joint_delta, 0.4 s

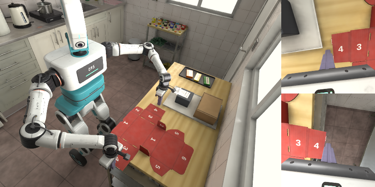R joints 91 44 -105 85 -88 76 -140, 519 -268 23, 0 0 -100, 2 -100 0, 0. L joints 87 52 -99 88 -91 79 -142, 504 313 24, 0 0 -100, 3 -100 0, 0. Torso joints 329. Base. Camera 782 -527 932, -35 64 -69, 84 54 8

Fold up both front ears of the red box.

R493502497509493491513500 L491485499487497491494501 B500500500
